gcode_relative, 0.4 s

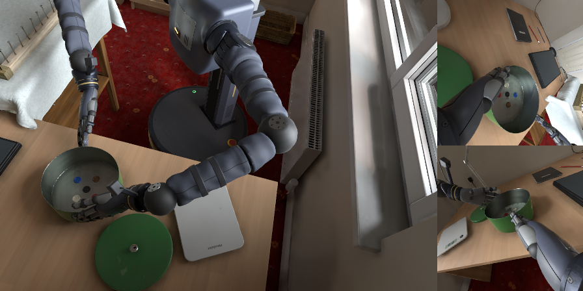R 475 189 59, -43 71 -56, 89 45 -12, 27, tips 55 104 75, 26 142 100, 4 150 106, -18 145 97, -39 121 88. L 573 362 106, 5 -95 -32, -80 -23 55, 32, tips 56 -104 75, 27 -146 94, 4 -156 99, -18 -148 93, -40 -123 85. Camera 569 758 842, -38 -39 -84, -83 53 14

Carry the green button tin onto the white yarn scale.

T1 G91 G1 X-1.3 Y1.6 Z42.3 A0.0 B0.0 C0.0 S29.0
T1 M100 (index) 1.7 0.7 -2.5
T1 M100 (middle) -0.4 1.0 -1.7
T2 G91 G1 X-1.7 Y1.6 Z42.6 A0.0 B0.0 C0.0 S15.6
T2 M100 (index) 0.4 1.6 2.0
T2 M100 (middle) 0.3 1.8 0.5
T2 M100 (ring) 0.1 2.9 3.2
